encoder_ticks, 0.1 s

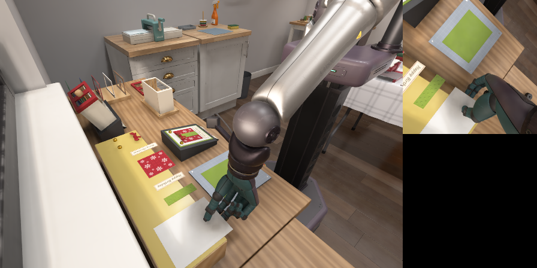R joints -35 72 -32 67 -138 -43 -4, 675 152 67, 71 -1 -70, -70 1 -71, 26, tips 15 26 125, 24 67 125, 6 67 126, -10 40 66, -22 39 60. Torso joints 774. Base. Camera 855 337 486, -49 -63 -60, -79 62 0
1654,2873,1681,2815,475,1563,2000,26,15,26,125,24,67,125,6,67,126,-10,40,66,-22,39,60,774,0,0,2048

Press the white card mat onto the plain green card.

1651,2866,1676,2815,471,1549,2005,15,16,34,123,24,64,124,6,63,124,-10,40,64,-21,39,57,774,0,0,2048
